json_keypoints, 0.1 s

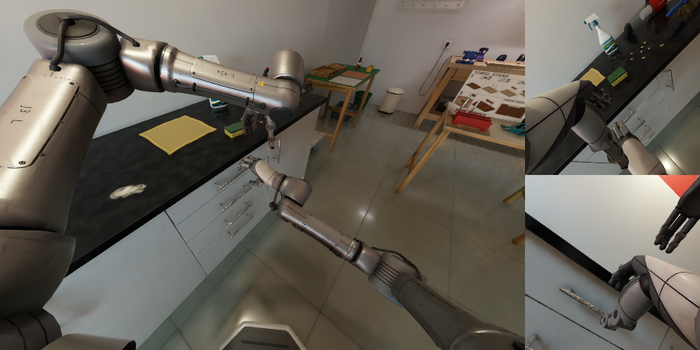R 647 115 97, 44 63 -64, 37 53 77, 60, tips 12 13 134, 25 88 135, 6 89 135, -11 89 131. L 654 50 274, 0 0 -100, -75 -67 0, 104, tips 9 9 133, 25 -111 135, 6 -111 135, -11 -111 132. Base. Head 5 43. Camera 138 7 582, 73 6 -69, 8 -100 0
{"right": {"points": [594.5, 40.2, 174.5, 632.8, 94.4, 66.9, 662.0, 136.4, 128.0], "thumb": [12.4, 12.6, 133.7], "index": [24.6, 88.4, 135.4], "middle": [6.3, 88.5, 135.0], "ring": [-11.3, 88.8, 131.0]}, "left": {"points": [654.2, 50.7, 394.4, 608.2, 9.2, 274.5, 700.5, 91.6, 274.4], "thumb": [8.9, 9.1, 133.3], "index": [24.6, -111.1, 135.0], "middle": [6.3, -111.2, 135.4], "ring": [-11.3, -111.4, 131.7]}, "base": [0.0, 0.0, 0.000], "head": [0.081, 0.750]}

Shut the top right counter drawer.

{"done": true}
